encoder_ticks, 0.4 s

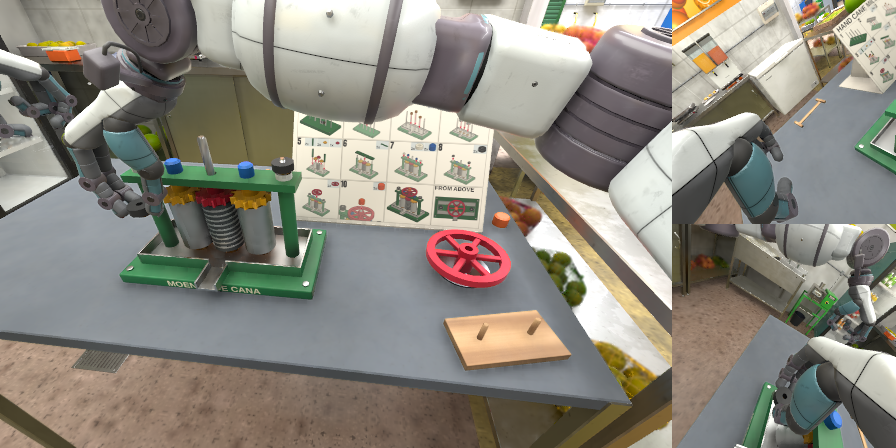R joints 137 5 -81 94 96 -62 6, 598 337 174, 0 0 -100, 8 100 0, 23, tips 22 36 153, 34 80 155, 8 80 154. L joints -9 101 63 86 102 -69 -9, 742 615 215, 0 0 -100, -97 26 0, 17, tips 25 -32 134, 25 -84 136, 9 -54 93. Torso joints 236. Base. Head 8 36. Camera 278 11 397, 80 11 -59, 13 -99 0
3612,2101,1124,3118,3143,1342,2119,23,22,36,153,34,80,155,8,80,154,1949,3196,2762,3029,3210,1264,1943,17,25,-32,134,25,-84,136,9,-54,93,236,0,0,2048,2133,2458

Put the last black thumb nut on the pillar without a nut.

3641,2007,1176,2865,3324,1235,1784,8,24,56,146,32,68,151,8,69,150,1942,3196,2772,3028,3209,1262,1943,17,25,-32,134,26,-85,136,9,-54,92,235,0,0,2048,2135,2457
